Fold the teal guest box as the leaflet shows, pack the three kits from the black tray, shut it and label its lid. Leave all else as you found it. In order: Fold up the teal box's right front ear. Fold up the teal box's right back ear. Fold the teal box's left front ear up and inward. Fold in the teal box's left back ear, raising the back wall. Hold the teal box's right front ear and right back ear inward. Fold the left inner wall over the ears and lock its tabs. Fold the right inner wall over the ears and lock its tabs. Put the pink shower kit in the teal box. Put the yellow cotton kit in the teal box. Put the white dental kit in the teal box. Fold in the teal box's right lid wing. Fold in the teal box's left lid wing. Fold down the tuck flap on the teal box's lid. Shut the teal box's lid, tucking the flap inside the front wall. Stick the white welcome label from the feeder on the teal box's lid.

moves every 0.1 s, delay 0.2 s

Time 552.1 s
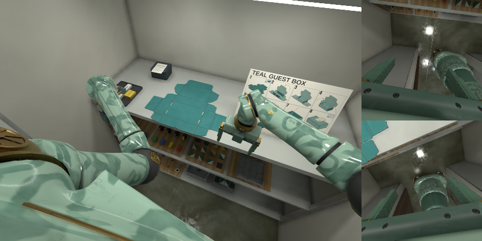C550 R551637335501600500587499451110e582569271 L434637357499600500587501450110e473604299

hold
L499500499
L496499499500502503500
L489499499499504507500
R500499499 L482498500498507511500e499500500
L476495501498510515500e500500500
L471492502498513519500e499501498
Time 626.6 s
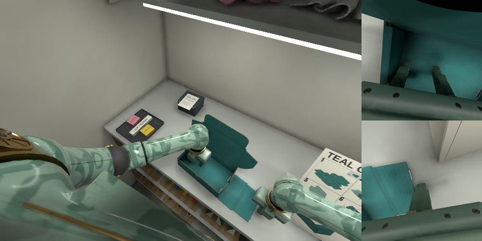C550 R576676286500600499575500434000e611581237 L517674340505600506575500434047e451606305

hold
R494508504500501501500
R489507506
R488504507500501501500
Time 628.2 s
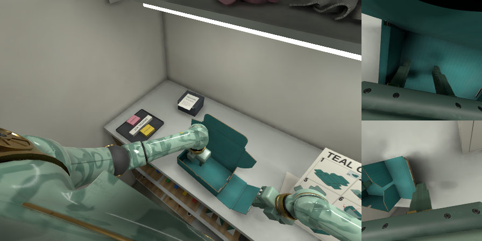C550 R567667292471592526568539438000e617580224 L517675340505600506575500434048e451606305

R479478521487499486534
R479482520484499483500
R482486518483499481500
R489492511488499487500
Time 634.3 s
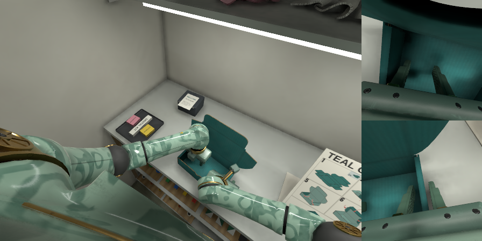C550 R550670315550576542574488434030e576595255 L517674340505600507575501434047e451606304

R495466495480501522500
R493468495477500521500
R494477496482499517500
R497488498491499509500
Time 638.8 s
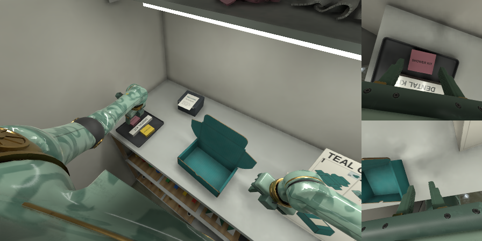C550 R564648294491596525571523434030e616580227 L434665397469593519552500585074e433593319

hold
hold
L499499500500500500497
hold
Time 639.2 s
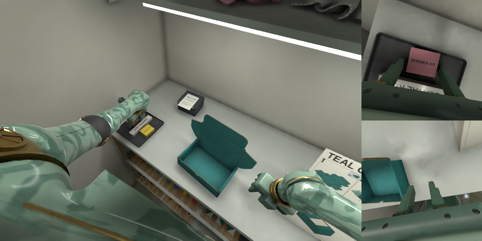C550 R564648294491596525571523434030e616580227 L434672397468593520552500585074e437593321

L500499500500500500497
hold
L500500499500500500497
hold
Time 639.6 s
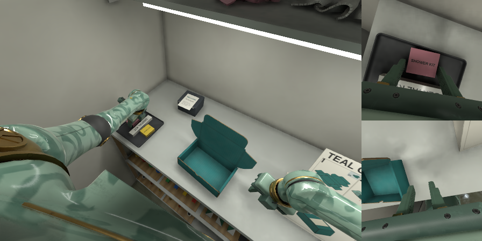C550 R564648294491596525571523434030e616580227 L434671397468593520552500585068e437592321

L500499500500500499497
L500499500
L500500500500500500497
hold
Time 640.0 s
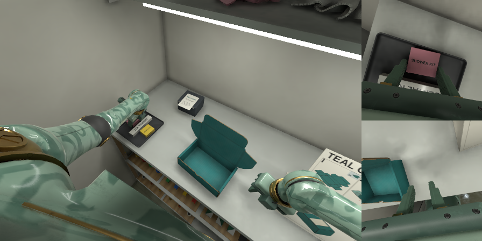C550 R564648294491596525571523434030e616580227 L434671397468593520552500585062e437593320

L500500500500500500497
hold
hold
hold
hold
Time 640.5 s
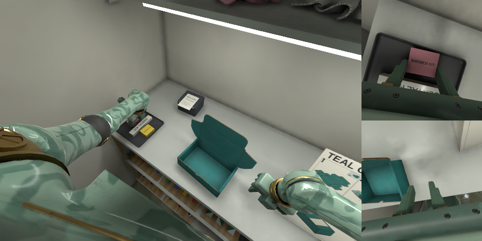C550 R564648294491596525571523434030e616580227 L434671397468593520552500586059e437592321

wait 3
L499488499
L503476497500501500500e481503493
L519475487499509501500
L538481476498517502500
L549484469497521502500
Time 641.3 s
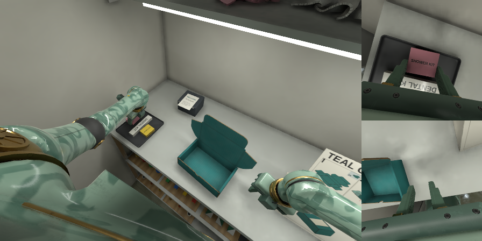C550 R564648294491596525571523434030e616580227 L435665396468593520554500584059e433593319

L552483466497523501500
L552484464497524501500e497511484
L552485463497524501500e500509487
L550485462498524500500
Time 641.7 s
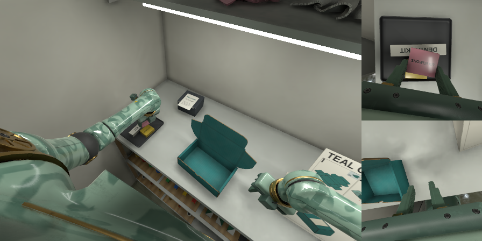C550 R564648294491596525571523434030e616580227 L456658383473593527577504563059e429599310

L551485460498525499500
L550487459499526499500
L549489458500526499500
L548491456500526498500e505506492
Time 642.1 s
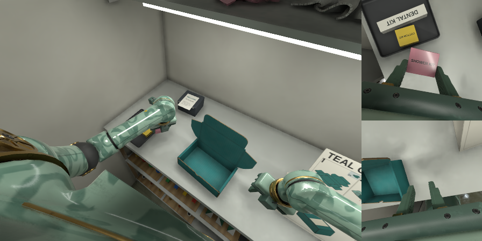C550 R564648294491596525571523434030e616580227 L477651367484593533595505532059e429603305

L548492456501526498500e505505494
L548495457501527498500
L550498457501527498500
L551502460501527498500
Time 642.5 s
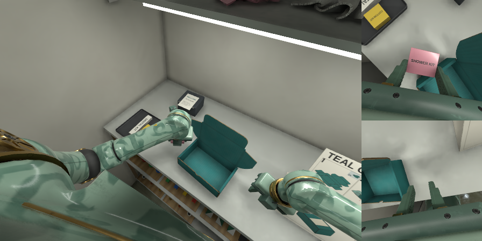C550 R564648294491596525571523434030e616580227 L498648349499593537600503494059e432606301

L553505463500527498500
L552508467500526498500e524500506
L549511471499524499500
L542511477499520499500
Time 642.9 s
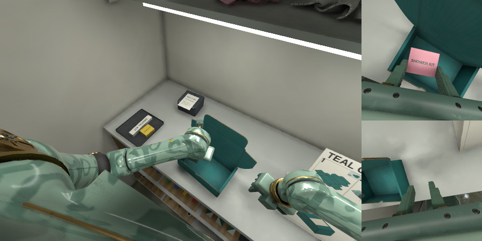C550 R564648294491596525571523434030e616580227 L520649333516592535590502456059e440608299

L532509483499515499500
L517505491499509500500
L505501498
hold
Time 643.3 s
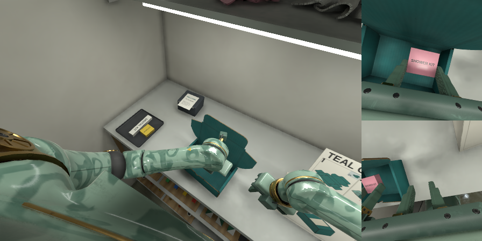C550 R564648294491596525571523434030e616580227 L536654324525593529575501434059e450608301

hold
hold
hold
L503513502
L505528504
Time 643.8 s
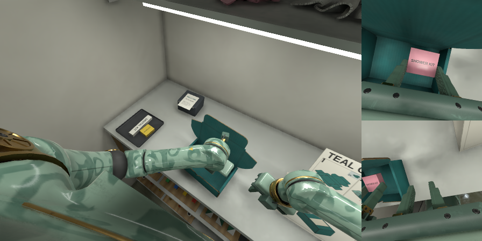C550 R564648294491596525571524434030e616580227 L536654324525593528574501433059e451608301

L505536505
L503536504
L502528502
L501518500
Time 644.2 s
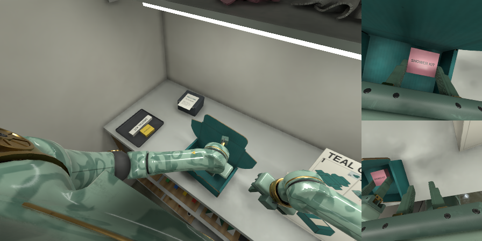C550 R564648294491596525571523434030e616580227 L538664326525593528574501433059e453608301

L500509500
L499503500500500499510
L499501500
hold
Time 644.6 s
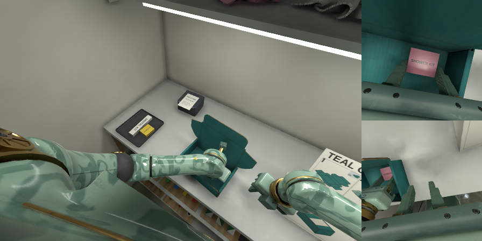C550 R564648294491596525571523434030e616580227 L538672326525593528574501433059e455608300

hold
hold
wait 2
L500490500e499498504
L499478499e496497506
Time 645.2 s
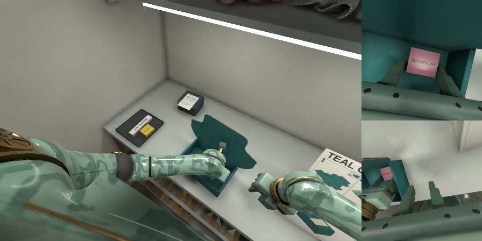C550 R564648294491596525571524434030e616580227 L538673326526593528574500433069e454608300

L497462497
L492452497500498500500
L475462511498489500500
L458480526496478500500
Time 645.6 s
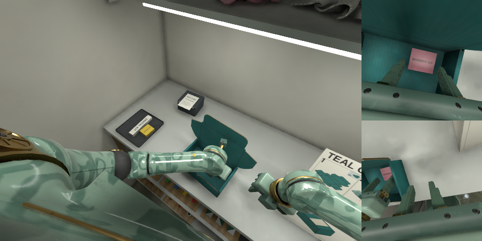C550 R564648294491596525571524434030e616580227 L538664326526592528574500433069e452608301

L448490535496472500500e472498501
L446493537496470501503e472497502
L447496537496470501500
L447499537496470500500
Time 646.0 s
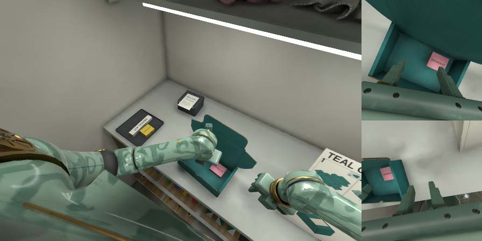C550 R564648294491596525571524434030e616580227 L523652334519594530589497455069e442608301

L447504537496469500500
L447507537496469500500
L447509536497470500500
L448510536497470501500e487493506
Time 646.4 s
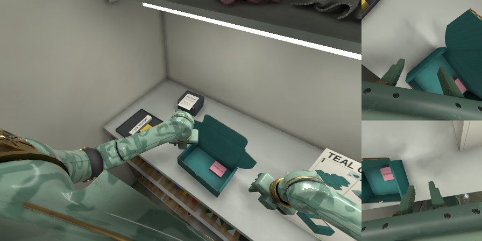C550 R564648294491596525571524434030e616580227 L500652350505595530600495498072e432606302

L448512536497470501503
L448511535497471501500
L449511534498472501500
L452510532498473501500
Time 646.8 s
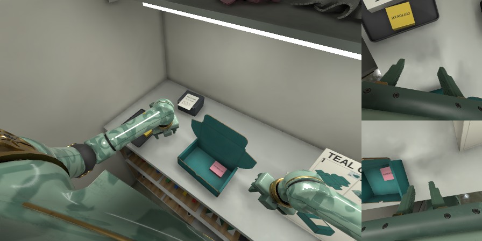C550 R564648294491596525571524434030e616580227 L478656365493597524591496541075e427603304

L461508526498478501500
L471506519499484501500
L484503510500491501500
hold
